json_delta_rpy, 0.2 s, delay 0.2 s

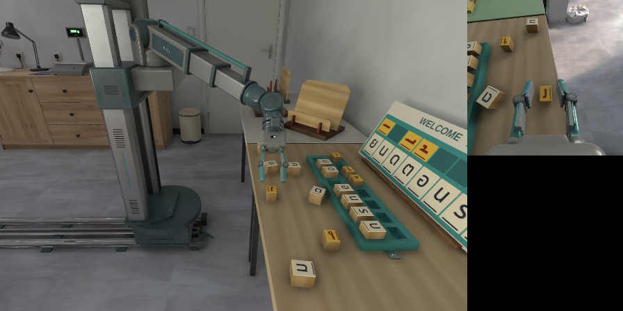R 500 -649 71, -8 -77 -63, -100 10 0, 42. Base. Camera 372 -1203 421, 3 89 -46, 100 -3 1

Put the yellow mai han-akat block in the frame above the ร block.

{"arm": {"position": {"x": 1.0, "y": 0.0, "z": -15.6}}}
